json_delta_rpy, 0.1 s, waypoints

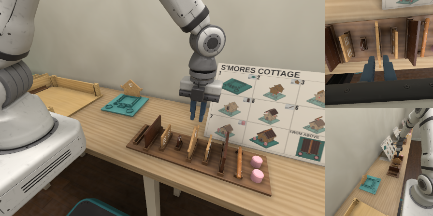R 316 -432 160, 0 0 -100, 0 -100 0, 15. Camera -109 -502 448, 78 35 -52, 40 -92 -1

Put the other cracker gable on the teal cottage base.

{"arm": {"position": {"x": 0.2, "y": 0.3, "z": -34.9}}}
